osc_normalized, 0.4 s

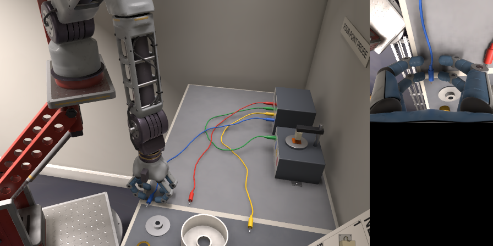R 308 -429 2, 0 0 -100, 80 -59 0, 26, tips 18 -20 131, 18 21 131, -18 21 131, -18 -21 131. Base. Camera 172 -1034 675, 30 77 -56, 94 -35 1

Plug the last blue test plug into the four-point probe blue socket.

[0.000, 0.000, -0.037, 0.000, 0.000, 0.000, 0.70, 0.000, 0.027, -0.002, 0.000, -0.026, -0.003, 0.000, -0.029, -0.005, 0.000, 0.030, -0.005, 0.000, 0.000, 0.000]
